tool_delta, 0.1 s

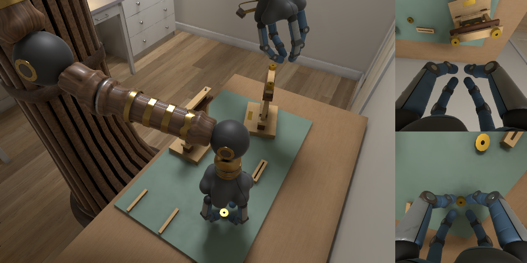R 65 674 351, 2 100 -2, 60 -3 -80, 37, tips 0 -28 179, 28 0 178, 0 28 179, -29 0 179. L 255 392 692, 33 92 -20, -24 29 93, 26, tips 0 23 178, 23 0 179, 0 -23 179, -23 0 179. Base. Camera 720, -1 72 70, 100 2 0

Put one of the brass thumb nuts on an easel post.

R500498513503499500501i500500500m500500500r500500500 L501501499500500500501t500501500i500500500m500500500r500500500 B500500500
